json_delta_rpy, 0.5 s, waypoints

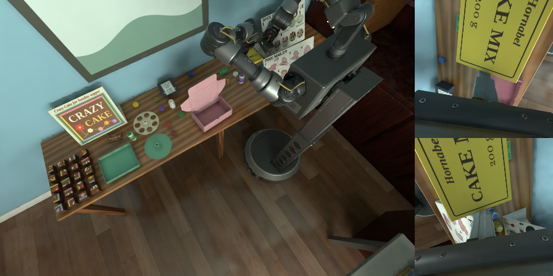R 445 -3 322, 28 -5 -96, 95 -13 29, 0. L 468 176 322, 29 -2 -96, -95 13 -29, 0. Base. Camera -175 817 1219, 36 -20 -91, -60 -80 -6

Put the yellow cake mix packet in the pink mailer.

{"right": {"position": {"x": 0.6, "y": 5.8, "z": 1.2}, "rotation": {"roll": 0.9, "pitch": -0.2, "yaw": 0.2}}, "left": {"position": {"x": -0.7, "y": -5.7, "z": 0.9}, "rotation": {"roll": -1.0, "pitch": 0.1, "yaw": -0.3}}, "base": {"forward": 0.0, "left": 0.0, "turn_left": 3.3}}
